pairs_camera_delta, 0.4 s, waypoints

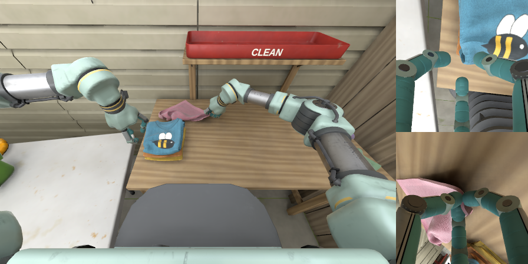R 67 -106 750, -31 25 92, -15 94 -30, 0, tips 0 -7 143, 7 4 142, -7 -1 142. L -236 6 505, 0 53 85, 77 -54 34, 33, tips 0 25 146, 21 -12 147, -21 -12 147. Base. Head 0 48. Camera 540, 1 -67 -75

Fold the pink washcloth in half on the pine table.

R: position x=+5 y=+0 z=+0 rotation rx=+0.0 ry=+0.0 rz=+0.5 grip=+30 thumb thumb_x=+0 thumb_y=+23 thumb_z=-17 index index_x=-30 index_y=-17 index_z=-28 middle middle_x=+30 middle_y=-12 middle_z=-27 | L: position x=+6 y=-1 z=-1 rotation rx=+0.0 ry=-0.2 rz=+0.2 grip=+1 thumb thumb_x=+0 thumb_y=+0 thumb_z=+0 index index_x=+0 index_y=+0 index_z=+0 middle middle_x=+0 middle_y=+0 middle_z=-1 | base forward=+0 left=-81 turn_left=+0.0
